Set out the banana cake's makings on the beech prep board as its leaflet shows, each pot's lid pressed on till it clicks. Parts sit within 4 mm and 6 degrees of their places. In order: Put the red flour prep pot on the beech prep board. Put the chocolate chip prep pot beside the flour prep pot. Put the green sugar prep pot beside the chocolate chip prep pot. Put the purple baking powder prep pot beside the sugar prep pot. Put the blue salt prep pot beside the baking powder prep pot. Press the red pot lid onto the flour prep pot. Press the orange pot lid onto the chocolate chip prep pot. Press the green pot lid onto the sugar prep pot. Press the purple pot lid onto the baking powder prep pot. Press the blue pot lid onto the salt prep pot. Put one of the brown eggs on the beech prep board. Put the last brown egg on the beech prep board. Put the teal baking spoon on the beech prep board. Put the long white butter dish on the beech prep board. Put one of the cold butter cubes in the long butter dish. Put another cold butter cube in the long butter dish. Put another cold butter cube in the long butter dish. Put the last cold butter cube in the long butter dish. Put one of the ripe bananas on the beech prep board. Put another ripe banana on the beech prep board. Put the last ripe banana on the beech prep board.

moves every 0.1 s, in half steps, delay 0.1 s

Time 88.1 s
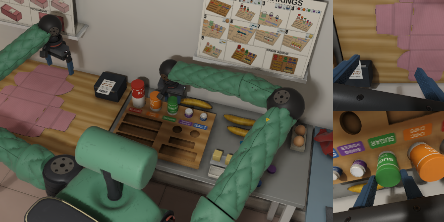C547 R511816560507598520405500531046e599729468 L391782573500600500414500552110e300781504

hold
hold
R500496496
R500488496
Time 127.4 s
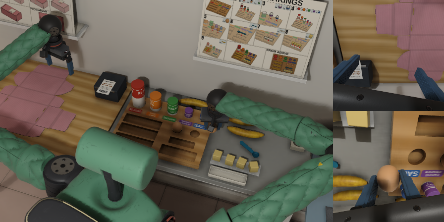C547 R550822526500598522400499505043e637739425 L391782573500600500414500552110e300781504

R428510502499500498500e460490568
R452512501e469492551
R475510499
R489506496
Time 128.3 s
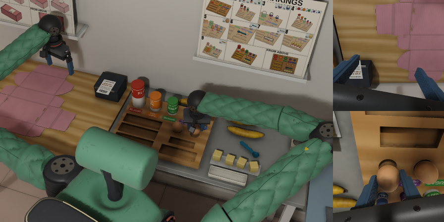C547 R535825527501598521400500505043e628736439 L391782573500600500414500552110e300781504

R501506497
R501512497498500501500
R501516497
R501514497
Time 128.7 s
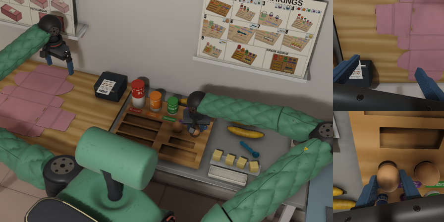C547 R535827527501598520400500505043e628737440 L391782573500600500414500552110e300781504

R501508497502500499511
hold
hold
hold
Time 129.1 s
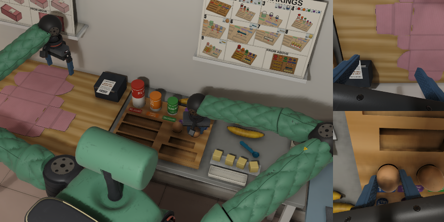C547 R535830527501598520400500505046e629739440 L391782573500600500414500552110e300781504

hold
hold
R500488496
R501476493
R503458488497496499500
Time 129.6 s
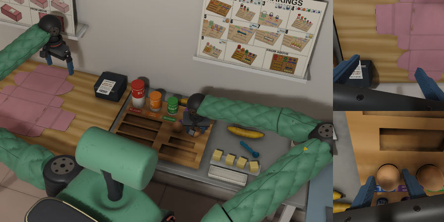C547 R535829527501598520400500505054e629738440 L391782573500600500414500552110e300781504

R507446483497490499483e502480481
R518450482497484499500e509486473
R532460483495480498500e516500472
R547478482492476497500e521512470
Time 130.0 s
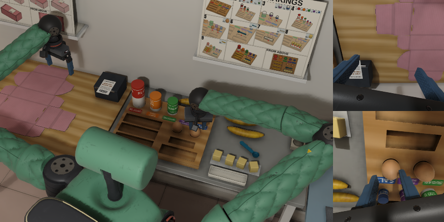C547 R537819524501598519400501498037e630734434 L391782573500600500414500552110e300781504

R564490480492472497500e528520462
R582506481492470497500e533530458
R595518481491468495500e536538454
R598526482491468495500e533542458
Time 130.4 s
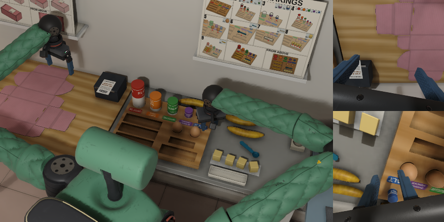C547 R551817521500599513403503477037e637738424 L391782573500600500414500552110e300781504

R600528483491466495500e530538457
R600530483490466498500e526538461
R594530483490470498500e522538467
R583530484492474497500e518534473
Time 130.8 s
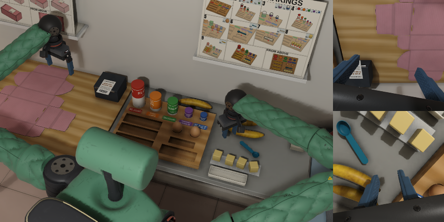C547 R572824517499600506412502453037e644746413 L391782573500600500414500552110e300781504

R565528488495478498500e514528482
R542520491497486499500e506518495
R524512495497492499500
R510506497
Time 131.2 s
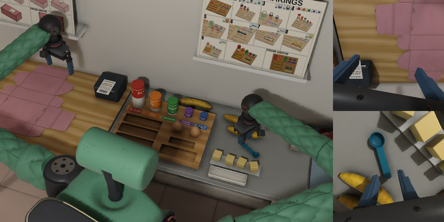C547 R587830515500600501421500439037e648752406 L391782573500600500414500552110e300781504

R503502496
hold
R501496497
R501498497
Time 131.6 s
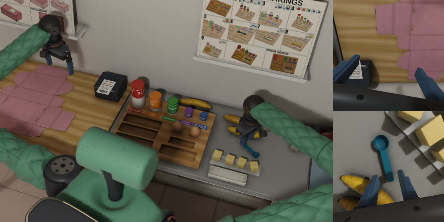C547 R588832515500600500422500438037e648752406 L391782573500600500414500552110e300781504

R501502497
R500510496
R498520496
R499526498
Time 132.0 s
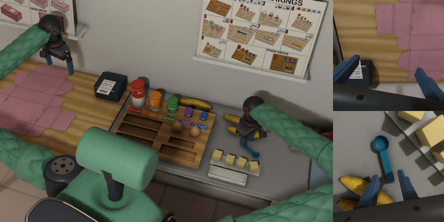C547 R588833515500600500422500438037e648753406 L391782573500600500414500552110e300781504

R501522497
R501514497502500499500
hold
hold
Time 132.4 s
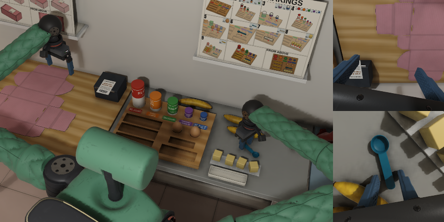C547 R588838515500600501422501438037e649756407 L391782573500600500414500552110e300781504

hold
R501498497500500500463
hold
hold
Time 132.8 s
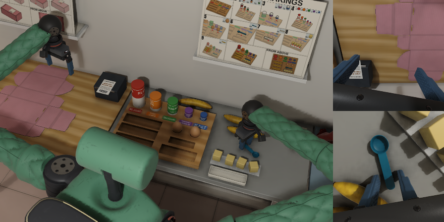C547 R588838515500600501422501438024e649756407 L391782573500600500414500552110e300781504

hold
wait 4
R499488498
R499480498
R501480497500504500500
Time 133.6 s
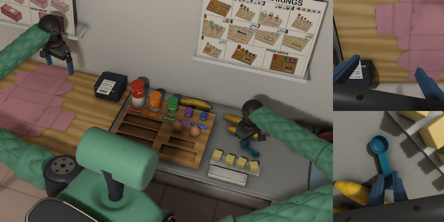C547 R588837515500600501422501438016e649755407 L391782573500600500414500552110e300781504

R501486497500510500500
R502492499500518500500e495492509
R504494498500526500500e495492509
R504494498500532500500
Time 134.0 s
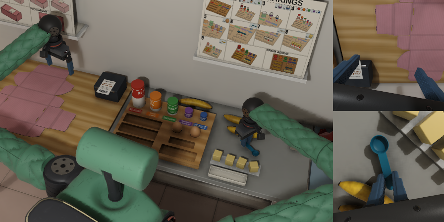C547 R588835515501600500416501446016e648754406 L391782573500600500414500552110e300781504

R503496496500536500500
R503498496500536500500
R505496497502536499500e496492506
R505496497502536499500
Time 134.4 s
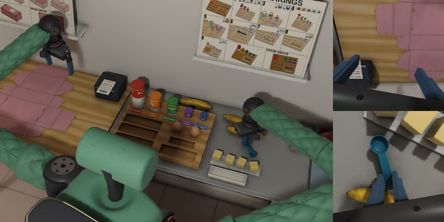C547 R589834515501600500404501471016e648753406 L391782573500600500414500552110e300781504

R505496497500538500500
R505498497501536502500
R505498496501536502500
R505498496500536500500e497496508
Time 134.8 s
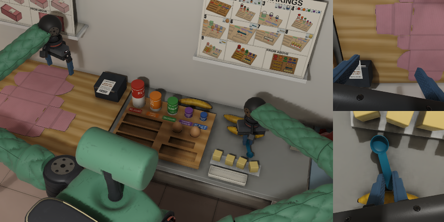C547 R590834515500600501400500499016e648752405 L391782573500600500414500552110e300781504

R505496497500538500500
R505496497500536500500
R505498496500536500500e496492506
R505498496500538500500
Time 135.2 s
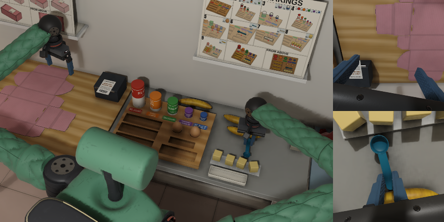C547 R591834514501600500404500527016e648751405 L391782573500600500414500552110e300781504

R505496496500536500500
R505496496500536500500
R505496496500538500500
R505496496500538500500
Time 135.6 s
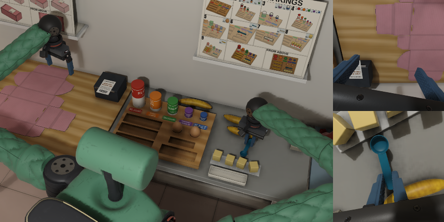C547 R592834514501600500415501553016e648749404 L391782573500600500414500552110e300781504

R504498494502536499500e496494506
R505498493502536499500
R505498493500536500500
R504498494500536500500
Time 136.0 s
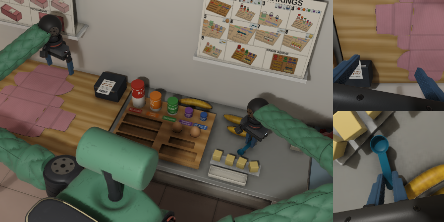C547 R593834513501600500434501575016e647748403 L391782573500600500414500552110e300781504

R504498494500538500500e496494506
R504498494500536500500
R504496494500536500500
R505498491500538500500
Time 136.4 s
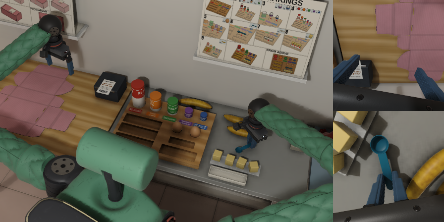C547 R594834512501600500457501590016e647747403 L391782573500600500414500552110e300781504

R505500491500536500500e498496505
R503500492500536500500e498494505
R503498492500536500500
R504498494500538500500
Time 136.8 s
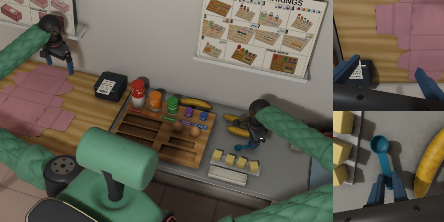C547 R594834511501600499485501599016e647746402 L391782573500600500414500552110e300781504

R505498493501538502500
R505500491500536500500e497494504
R505500491500534500500e496494506
R504498494502530499500e499498503
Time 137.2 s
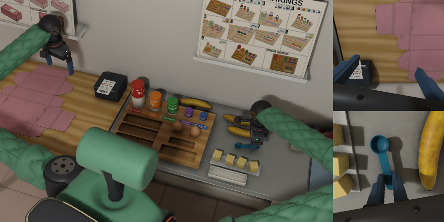C547 R595835510500600499513501599016e647745400 L391782573500600500414500552110e300781504

R505500491500526500500
R505500491500518500500
R505500496500510500500
R501498497500504500500
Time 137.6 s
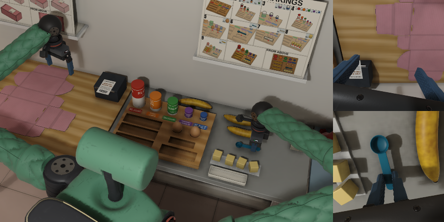C547 R596835509500600499529501596016e647744399 L391782573500600500414500552110e300781504

R499498498500502500500
hold
R501498497
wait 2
R501500497
R499504498
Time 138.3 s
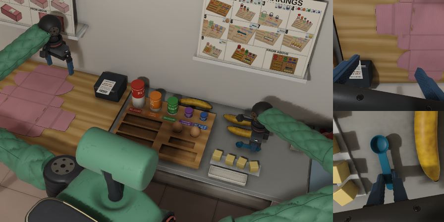C547 R596835509500600499531501595016e647744399 L391782573500600500414500552110e300781504

R499508498502500499500
R499512498
R499510498
R500504500501500502510
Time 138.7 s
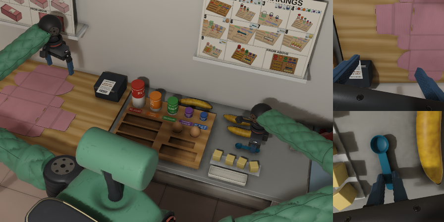C547 R596838509501600500531500595016e647745400 L391782573500600500414500552110e300781504

R502500499
hold
hold
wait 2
R501488497e495492509
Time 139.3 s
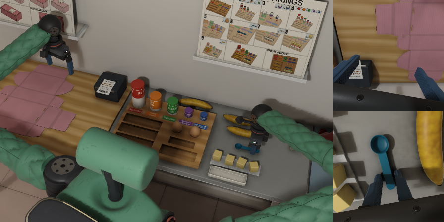C547 R596838509500600500531500595026e648746400 L391782573500600500414500552110e300781504

R501480497
R498478496504500503500
R498482496508500507505
R503484496515498513500
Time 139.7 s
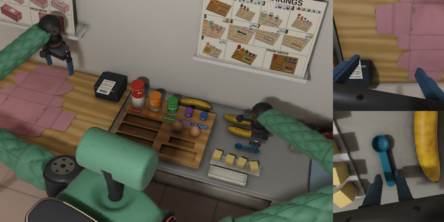C547 R596835509499600501531499595026e647745398 L391782573500600500414500552110e300781504

R505488496520496519500
R505488491523496524500
R505488491526498525500
R505488493524498522500e513540445
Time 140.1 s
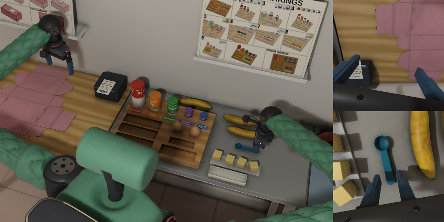C547 R596833508486598514529491595031e651752386 L391782573500600500414500552110e300781504

R504492494519498517500e509530458
R500494496513498514500
R502496495509498509500
hold
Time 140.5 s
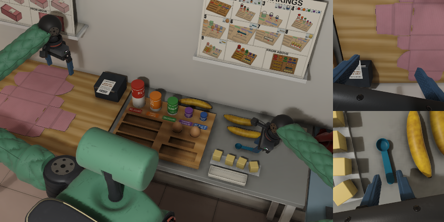C547 R597831508472592527530481594031e654759375 L391782573500600500414500552110e300781504

R501498497
hold
hold
R500502500
R496510502
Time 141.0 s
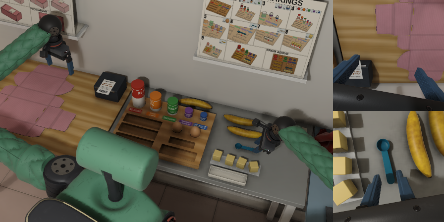C547 R597831507471591529530480593031e654760373 L391782573500600500414500552110e300781504

R494520505
R492524506
R494522505
R495514503
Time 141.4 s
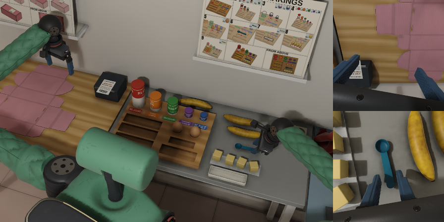C547 R596835509471591529530480593031e654761376 L391782573500600500414500552110e300781504

R497506499
hold
hold
R501496497500500500469
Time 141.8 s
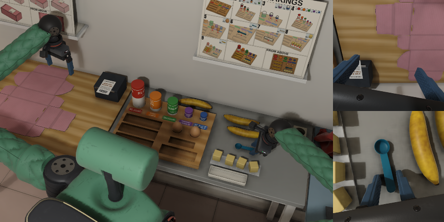C547 R595837509471591529530480593031e654762377 L391782573500600500414500552110e300781504

hold
hold
hold
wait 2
R501490497
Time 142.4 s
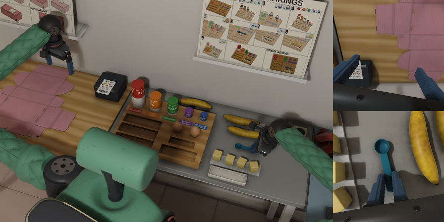C547 R595837509471591529530480593016e654762377 L391782573500600500414500552110e300781504

R499480498
R495472498e497486508
R486470498e496482511
R465472497
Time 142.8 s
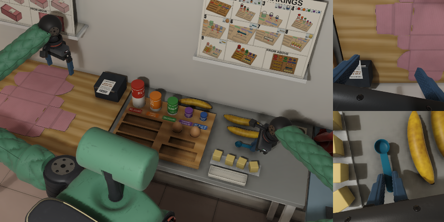C547 R594833509471591529530480593016e654760377 L391782573500600500414500552110e300781504

R445474496499500498500
R425474496
R409474495499498498500e489466550
R404474495499498498500e487462555
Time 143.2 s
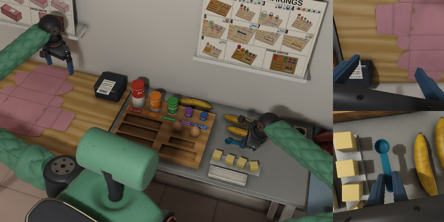C547 R581828509472592528529480593016e653755381 L391782573500600500414500552110e300781504

R405474497e484462559
R403480498499500498500
R403484498498500496500
R404490504498500496500
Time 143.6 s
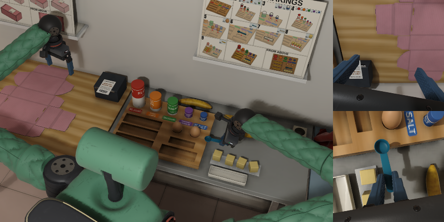C547 R559823509474593527529480594016e649746393 L391782573500600500414500552110e300781504

R401496508500500496500e463458593
R403500511500500496500e457458599
R408502511e455464595
R423506511499502498500e458476587
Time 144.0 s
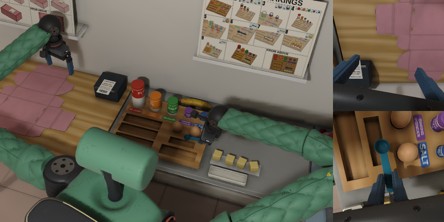C547 R537823511477594526528480594016e641737412 L391782573500600500414500552110e300781504

R442510508499502498500e463484571
R462510505499500498500e474494552
R479506501
R490502498
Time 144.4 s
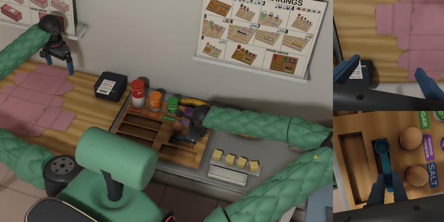C547 R526826513479594526528481594016e633732426 L391782573500600500414500552110e300781504

hold
R501498497
hold
hold
R501502497502500499500
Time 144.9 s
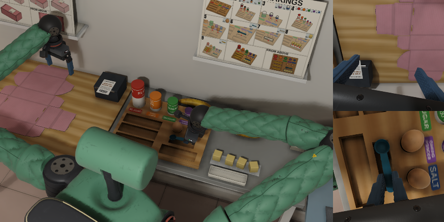C547 R525826513479594526528481594016e632732428 L391782573500600500414500552110e300781504

R503506496
R501512497
R501516497
R501514497
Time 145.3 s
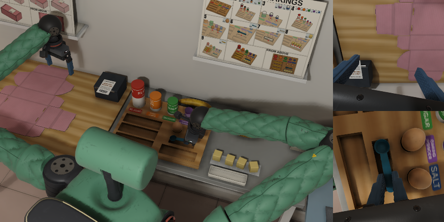C547 R525828513479594526528480594016e632732429 L391782573500600500414500552110e300781504

R501508497500500500510
R500502496
hold
hold
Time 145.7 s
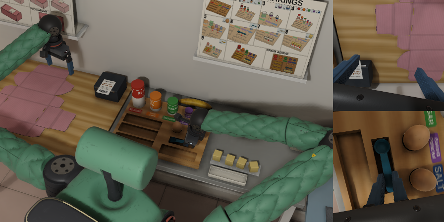C547 R525831513479594526528480594017e633734429 L391782573500600500414500552110e300781504

hold
hold
R503490496
R504482494
R503482492501494497500
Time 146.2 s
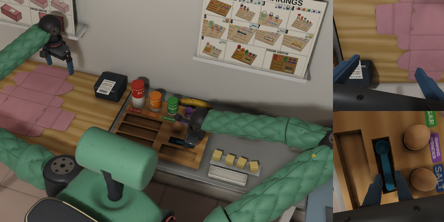C547 R525830513479594526528480594026e633734429 L391782573500600500414500552110e300781504

R505486493504484494500
R509488491505476491500
R511488486504470489500e502498495
R515488481503462488500e502496490
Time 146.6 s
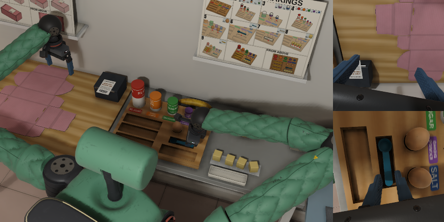C547 R527827511480595526517477596026e634733427 L391782573500600500414500552110e300781504

R519488480505458487528
R522490481505458487500
R524492480503458488500
R521494479503458488500
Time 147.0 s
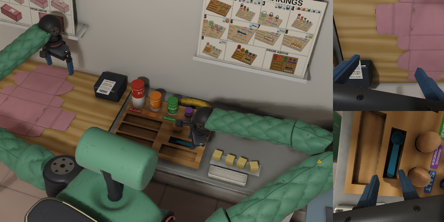C547 R531825508482596523485474595049e636733422 L391782573500600500414500552110e300781504

R523494478503456488500e508508485
R523494478503456488500e508506485
R523494478503456488500e512508483
R523496478504456489500
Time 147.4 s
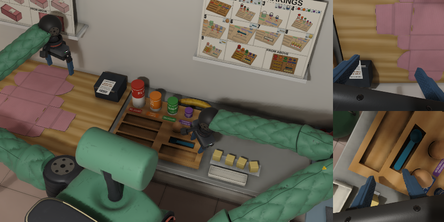C547 R535824503484597520452475584054e638734417 L391782573500600500414500552110e300781504

R523496478504458489500
R523496478501458488500
R523496478501456488500
R521498479502456490500e508508485
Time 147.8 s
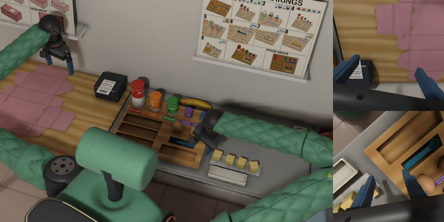C547 R541824499487598517425479563054e641737411 L391782573500600500414500552110e300781504

R523498478502458490500
R523496478502456490500
R523498478500456491500
R524498477500456491500e508514485
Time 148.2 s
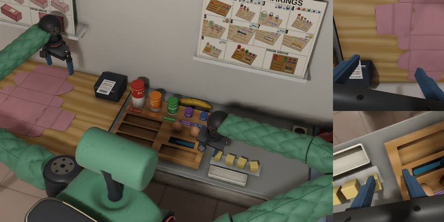C547 R545824495489598514407484534054e644739406 L391782573500600500414500552110e300781504

R524498475500456491500e507508483
R522498476500456491500e509510482
R523500478501456493500e507514483
R523500478501454493500
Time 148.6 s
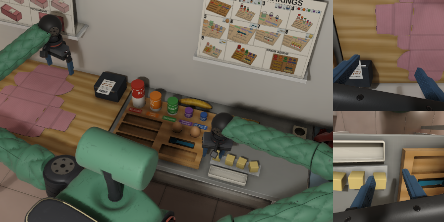C547 R550824490491599511400491502054e646741401 L391782573500600500414500552110e300781504

R523498478498456492500
R523500478498456492500
R524500480499456494500e507512483
R525500479499456494500e507510481
